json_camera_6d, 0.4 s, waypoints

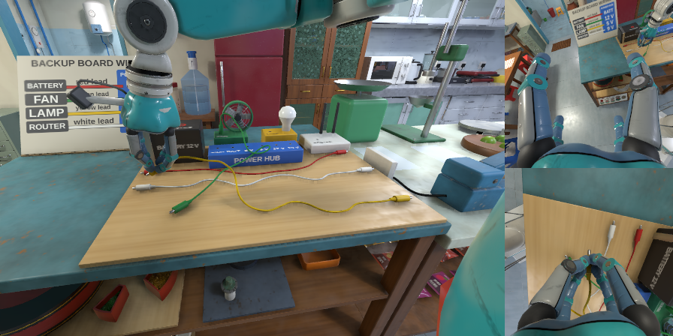R -176 -8 375, -22 83 52, 42 -40 81, 5, tips 0 -5 125, 8 0 125, 0 14 123, -14 0 122. L -448 -71 -214, -15 4 99, 82 -56 15, 126, tips 0 73 123, 73 0 123, 0 -73 123, -73 0 123. Base. Head -44 28. Camera 266, 0 -88 -47
{"right": {"position": [-0.176, -0.008, 0.375], "rotation": [-0.880, -0.395, 0.263, 0.423, -0.401, 0.813], "gripper": 0.005, "thumb": [0.000, -0.005, 0.125], "index": [0.008, 0.000, 0.125], "middle": [0.000, 0.014, 0.123], "ring": [-0.014, 0.000, 0.122]}, "left": {"position": [-0.448, -0.071, -0.214], "rotation": [-0.554, -0.831, -0.050, 0.819, -0.555, 0.147], "gripper": 0.126, "thumb": [0.000, 0.073, 0.123], "index": [0.073, 0.000, 0.123], "middle": [0.000, -0.073, 0.123], "ring": [-0.073, 0.000, 0.123]}, "base": [0.000, 0.000, 0.000], "head": [-0.767, 0.489]}

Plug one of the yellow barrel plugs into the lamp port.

{"right": {"position": [-0.110, -0.082, 0.421], "rotation": [-0.992, -0.102, 0.074, 0.124, -0.684, 0.719], "gripper": 0.000, "thumb": [0.000, -0.001, 0.121], "index": [0.001, 0.000, 0.122], "middle": [-0.001, -0.001, 0.114], "ring": [-0.001, 0.001, 0.115]}, "left": {"position": [-0.448, -0.071, -0.214], "rotation": [-0.555, -0.831, -0.050, 0.819, -0.555, 0.147], "gripper": 0.126, "thumb": [0.000, 0.073, 0.123], "index": [0.073, 0.000, 0.123], "middle": [0.000, -0.073, 0.123], "ring": [-0.073, 0.000, 0.123]}, "base": [0.000, 0.000, 0.000], "head": [-0.764, 0.488]}
